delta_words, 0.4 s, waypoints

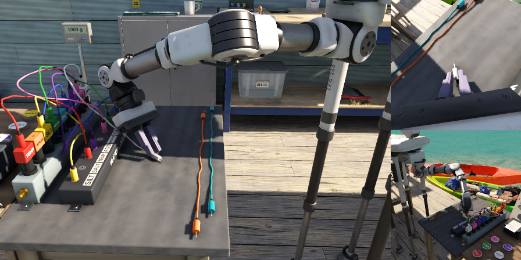R -116 452 759, 45 79 -41, -66 -1 -75, 14. Base. Camera 479, 0 46 89, 100 1 0

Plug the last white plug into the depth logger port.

R down 4 tipaway 0 close 2 B500500500
